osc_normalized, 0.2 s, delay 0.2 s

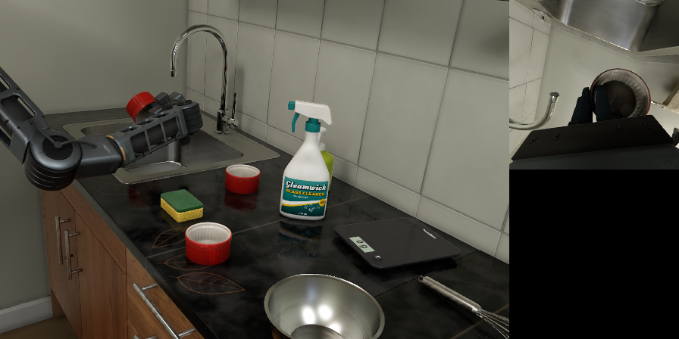R 745 -272 993, 60 79 -11, -72 47 -51, 12. Camera -457 -1036 1370, 87 32 -37, 37 -92 8

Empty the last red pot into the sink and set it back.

[-0.053, -0.081, -0.009, -0.215, 0.062, -0.014, 1.00]
